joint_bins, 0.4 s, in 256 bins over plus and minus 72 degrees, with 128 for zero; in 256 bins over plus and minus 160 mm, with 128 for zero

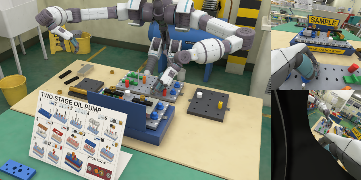R joints 115 69 -63 85 122 -100 -62, 670 -461 155, -15 0 -99, 4 100 0, 74, tips 22 11 154, 34 105 155, 9 105 155. L joints 121 62 -93 114 57 -42 93, 793 165 41, 11 -60 -79, -97 -22 4, 11, tips 22 -37 153, 23 -81 155, 9 -56 78. Torso joints 289. Base. Camera 2013 506 877, -78 -29 -55, -35 94 -1

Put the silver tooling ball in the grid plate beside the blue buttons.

128 128 128 128 128 128 128 159 128 128 128 128 128 128 128 128 128 130 128 130 129 131 126 126 24 128 128 128 128 128 128 128 129 130 128 128 128 128
